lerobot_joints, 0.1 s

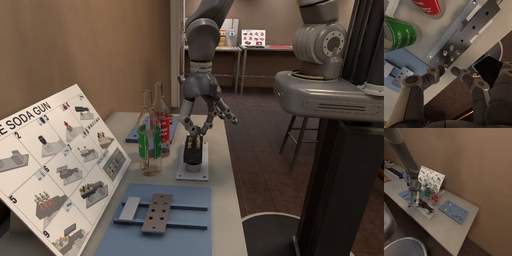R joints -23 18 3 134 -10 32 153, 397 161 144, 0 0 -100, -69 -72 0, 13, tips 0 -19 176, 30 123 159, 0 17 178, -30 123 158. Torso joints 761. Base. Camera 298 879 451, 15 -91 -39, -98 -17 2
{"j1.pos": -23.2, "j2.pos": 18.3, "j3.pos": 2.6, "j4.pos": 134.5, "j5.pos": -9.9, "j6.pos": 31.7, "j7.pos": 153.2, "grip.pos": 9, "thumb_x.pos": 0.0, "thumb_y.pos": -19.4, "thumb_z.pos": 175.7, "index_x.pos": 30.3, "index_y.pos": 122.8, "index_z.pos": 158.8, "middle_x.pos": 0.0, "middle_y.pos": 17.3, "middle_z.pos": 178.1, "ring_x.pos": -30.3, "ring_y.pos": 123.2, "ring_z.pos": 158.4, "t1.pos": 761.1, "forward.pos": 0.0, "left.pos": 0.0, "turn_left.pos": 0.0}

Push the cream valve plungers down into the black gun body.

{"j1.pos": -23.1, "j2.pos": 18.3, "j3.pos": 2.7, "j4.pos": 134.4, "j5.pos": -9.9, "j6.pos": 31.7, "j7.pos": 153.0, "grip.pos": 9, "thumb_x.pos": 0.0, "thumb_y.pos": -19.0, "thumb_z.pos": 175.9, "index_x.pos": 30.3, "index_y.pos": 124.8, "index_z.pos": 156.8, "middle_x.pos": 0.0, "middle_y.pos": 17.6, "middle_z.pos": 178.6, "ring_x.pos": -30.3, "ring_y.pos": 125.3, "ring_z.pos": 156.4, "t1.pos": 761.1, "forward.pos": 0.2, "left.pos": 0.0, "turn_left.pos": 0.0}
